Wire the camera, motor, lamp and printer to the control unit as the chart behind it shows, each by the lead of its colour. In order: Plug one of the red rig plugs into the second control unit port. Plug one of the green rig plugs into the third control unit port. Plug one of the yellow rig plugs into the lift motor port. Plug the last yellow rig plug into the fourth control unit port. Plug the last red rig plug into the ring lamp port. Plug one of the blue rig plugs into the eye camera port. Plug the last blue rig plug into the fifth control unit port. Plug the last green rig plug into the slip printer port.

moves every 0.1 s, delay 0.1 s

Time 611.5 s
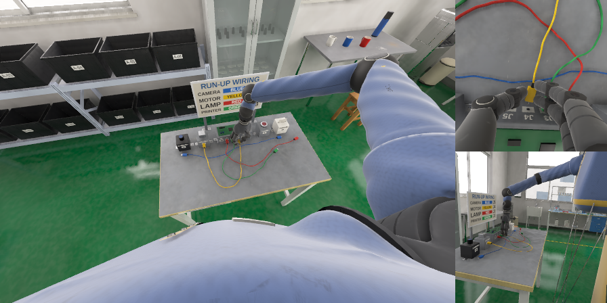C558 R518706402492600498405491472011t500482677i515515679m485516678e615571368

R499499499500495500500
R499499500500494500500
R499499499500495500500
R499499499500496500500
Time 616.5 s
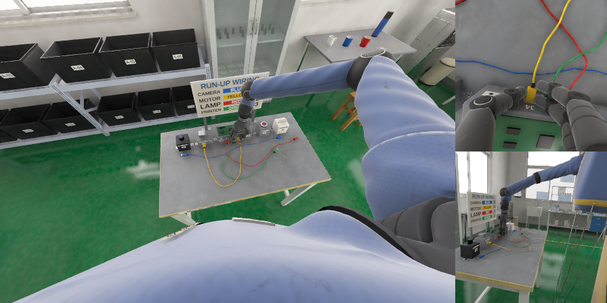C558 R518706407492600497408491462017t500479676i515520678m485517677e612569370

Rm500505501
R498499498t500499500m500506501
Ri500499500
R499497497t500501500m500507502
R499493495
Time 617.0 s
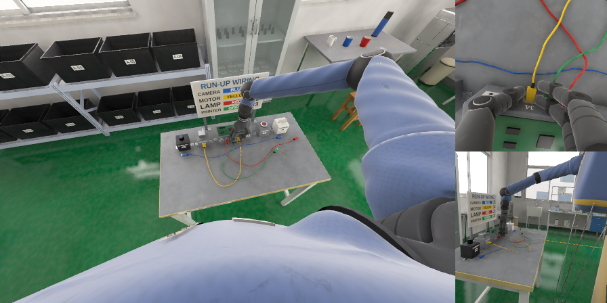C558 R518705407492600497408491462019t500477677i515521678m485517677e612569370

R499488492t500498500i500503500m500510502
R501481484m500510501
R509477477503503499500i500503500m500502500
R525481474508509499500m500497499
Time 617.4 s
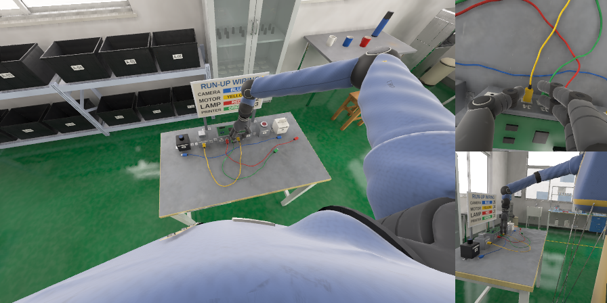C558 R518701403492600497408491462026t500476677i515522678m485527679e615567369

R539487477512514500500e549494473
R548494490515518500500e551497469
R552500503517520500500e548505466
R554503508517521501500m500499500e547507463
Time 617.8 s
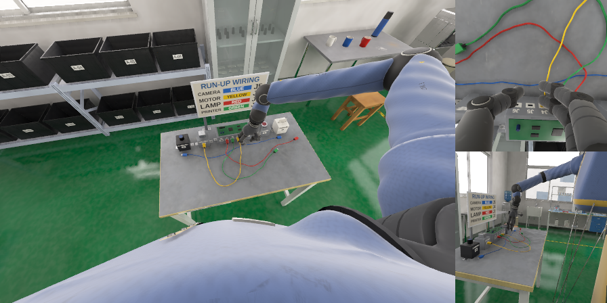C558 R534695396494598517402497480026t500475677i515523678m485525678e634564358

R554503509516521501500e543507463
R556502510510521502500e539505463
R557502510505522503500e536502465
R558502511501522504500e530499468
